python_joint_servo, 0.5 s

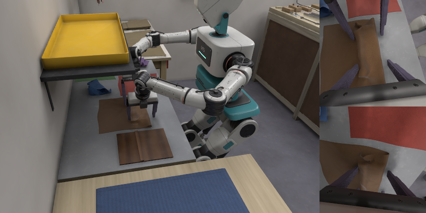R joints 85 14 -82 76 -87 78 -28, 515 48 18, 0 35 -94, -100 2 0, 110. L joints 86 46 -84 89 103 -80 -49, 511 176 18, -1 -34 -94, -100 2 0, 110. Torso joints 211. Base. Camera 657 1172 756, -19 -80 -56, -97 22 1
right.servo_j([1.487, 0.239, -1.425, 1.329, -1.517, 1.360, -0.482])
right.gripper.move(0.110)
left.servo_j([1.509, 0.811, -1.462, 1.555, 1.791, -1.403, -0.862])
left.gripper.move(0.110)
torso.move(0.211)
base.move(0.000, 0.000, 0.000)

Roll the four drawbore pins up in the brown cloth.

right.servo_j([1.486, 0.246, -1.426, 1.351, -1.519, 1.358, -0.467])
right.gripper.move(0.103)
left.servo_j([1.508, 0.822, -1.461, 1.577, 1.789, -1.401, -0.852])
left.gripper.move(0.102)
